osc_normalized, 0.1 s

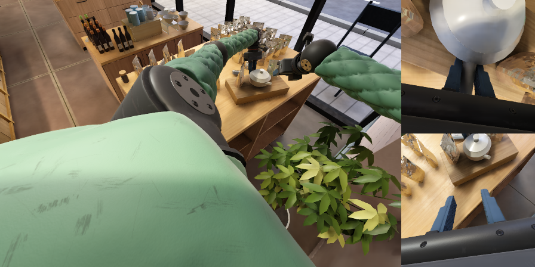R 572 569 349, 16 66 -74, 97 -24 0, 42. L 683 924 93, -5 -46 -88, -97 -20 16, 20. Camera 86 83 779, 16 56 -82, 96 -29 -1

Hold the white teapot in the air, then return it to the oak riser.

[0.000, 0.000, 0.000, 0.000, 0.000, 0.000, 0.23, 0.000, 0.000, 0.000, 0.000, 0.000, 0.000, 0.24]
